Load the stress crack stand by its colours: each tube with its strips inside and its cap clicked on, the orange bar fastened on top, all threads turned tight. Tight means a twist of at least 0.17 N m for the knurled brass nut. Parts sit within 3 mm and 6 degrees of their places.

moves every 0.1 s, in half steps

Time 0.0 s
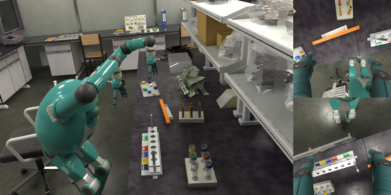C524 R451654593500600501529499596126t500425646i512574647m488574647e424611524 L500648664499600500472500404126t500575645i512426647m488426647e456610720

hold
R500494500e508506500 L500494500e504504501
R498478502500500498500e516512502 L498478500e514508503
R498462502498500498500e518504504 L496460501498500498500e516500504
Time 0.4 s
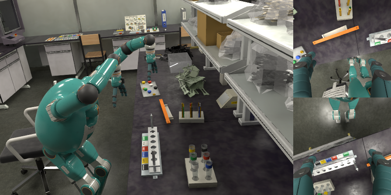C524 R451650593501600501529499596126t500425646i512574647m488574647e426612524 L500644664500600500472500404126t500575645i512426647m488426647e458610720

R498448502498500498500e514490509 L498446502e513488499
R498442502e508482510 L498442502e510478494
R498446500e500474510 L496446501500500500500e504472493
R500460500500500500500e494472507 L498458500e499470496
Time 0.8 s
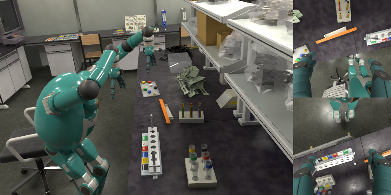C524 R450638593502600500529499596126t500425646i512574647m488574647e428608527 L499631664501600499472500404126t500575645i512426647m488426647e460606720

R498464502e490474508 L500464500e497470495
R500458502e487472511 L500460500e496468491
R502466498e485478511 L502468498e494472488
R507486497500500502500e486492509 L507488497502500502500e495482487
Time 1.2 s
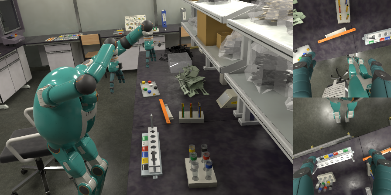C524 R450630593502600500529499596126t500425646i512574647m488574647e425602529 L499624664501600500472500404126t500575645i512426647m488426647e459599718

R509504498501500504500e499512506 L509508498501500504500e503502486
R506510499e506518501 L507514497e507512495
hold
hold
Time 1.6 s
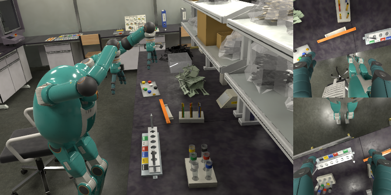C524 R452632593499600501529499596126t500425646i512574647m488574647e425605529 L501626664499600500471500404126t500575645i512426647m488426647e460600716

hold
E499502
E491518
E478544
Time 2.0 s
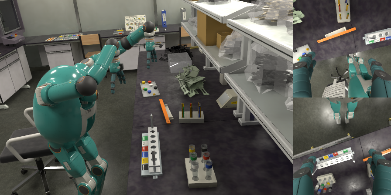C524 R451632593500600501529499596126t500425646i512574647m488574647e425604530 L500626664499600500471500404126t500575645i512426647m488426647e459600716

E466565
R498498500 E465568
E475549
hold
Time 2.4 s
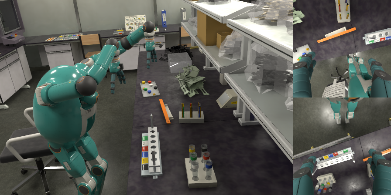C524 R451631593500600501529499596126t500425646i512574647m488574647e425604529 L500625664499600500471500404126t500575645i512426647m488426647e459600716

hold
hold
hold
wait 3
B502498501
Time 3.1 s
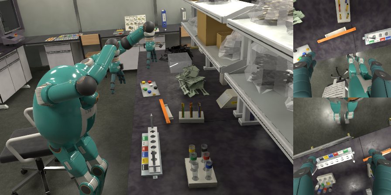C524 R451631593500600501529499596126t500425646i512574647m488574647e425604529 L500625664499600500471500404126t500575645i512426647m488426647e459600716

B507493504
B513487507
B518481510
B522477513
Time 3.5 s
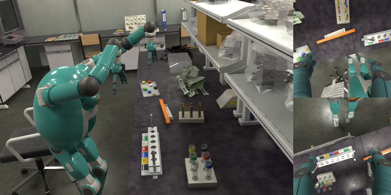C524 R455631589500600501527499596126t500425646i512574647m488574647e430604524 L503625661499600500473499404126t500575645i512426647m488426647e461600712

B526473515
B529470516
B531468518
B533467519
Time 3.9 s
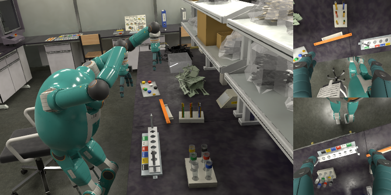C524 R465631577500600501522499598126t500425646i512574647m488574647e444604512 L510625651499600500478500402126t500575645i512426647m488426647e465600701

B534465520
B534465519
B533466519
B531469518
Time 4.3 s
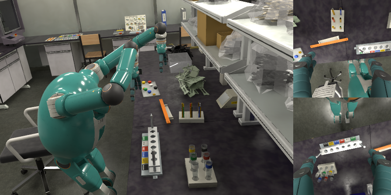C524 R479631564500600501516499599126t500425646i512574647m488574647e461604498 L518625641499600500484500401126t500575645i512426647m488426647e471600687

B528472516
B525475514
B521478512
B516483509
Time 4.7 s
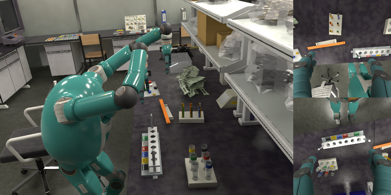C524 R490631555500600501512499599126t500425646i512574647m488574647e475604488 L526625634499600500489500401126t500575645i512426647m488426647e476600678

B511488507
B506493504
B504496502
B510493503
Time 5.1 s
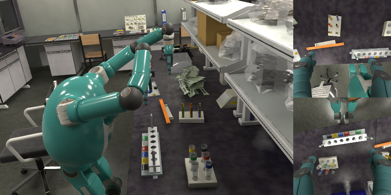C524 R493631553500600501510499599126t500425646i512574647m488574647e479604485 L528625631499600500490500400126t500575645i512426647m488426647e477600675

B519486506
B523483508
B519486506
B509493503
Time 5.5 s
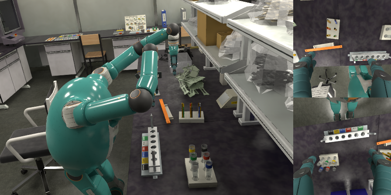C524 R501632547500600501508499600126t500425646i512574647m488574647e488604480 L534626627499600500492500400126t500575645i512426647m488426647e483600669

hold
hold
hold
hold
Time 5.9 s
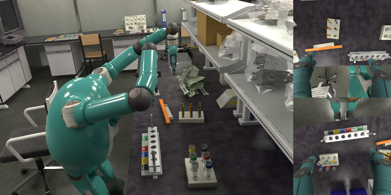C524 R500631548500600501508499600126t500425646i512574647m488574647e488604480 L534625627500600500492500400126t500575645i512426647m488426647e483599669

L505502497
hold
hold
hold
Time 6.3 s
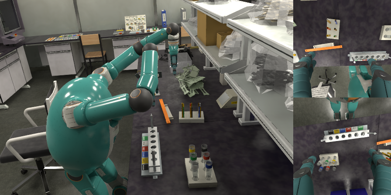C524 R501631547500600501508499600126t500425646i512574647m488574647e488604480 L534625627499600500492500400126t500575645i512426647m488426647e483600669

hold
R502502499
R515506498502506501500
R548522493504518499500e506528493
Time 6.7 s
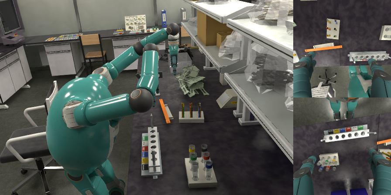C524 R502632547500600501510499600126t500425646i512574647m488574647e489605479 L534625627499600500492500400126t500575645i512426647m488426647e483600669

R588548481508534500500e511552491
R621578461508546500500e511574484
R634602438504554499500e508584479
R625618418498556499500e502586480
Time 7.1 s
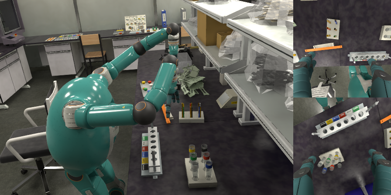C524 R526648539500600506541494591126t500425646i512574647m488574647e491619476 L534625627499600500492500400126t500575645i512426647m488426647e483600669

R600620410492552500500e497580481
R571600418490542499500e494562484
R541572443492526500500e495542488
R518530474496510499500
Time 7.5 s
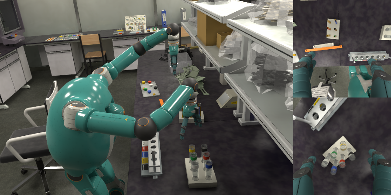C524 R543669522500600501567500574126t500425646i512574647m488574647e490633473 L534625627499600500492500400126t500575645i512426647m488426647e483600669

hold
hold
R498500501500500500500
R500502500t500502500i500498500m500498500
